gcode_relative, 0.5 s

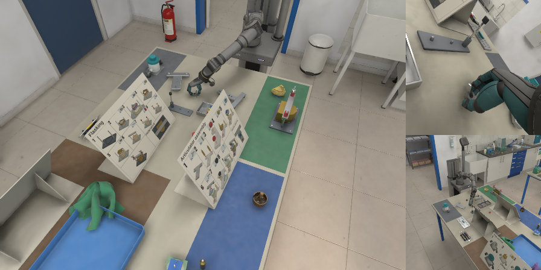R 640 -149 12, 0 0 -100, 40 -92 0, 20, tips 13 23 104, 17 55 105, 3 55 105. Base. Camera 1676 360 1032, -58 -26 -77, -40 92 -1

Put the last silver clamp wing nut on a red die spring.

G91 G1 X0.0 Y0.0 Z0.0 A0.0 B0.0 C0.0 S0.0
M100 (thumb) 0.1 3.2 0.1
M100 (index) 0.5 -2.4 0.2
M100 (middle) 0.0 -2.1 0.1
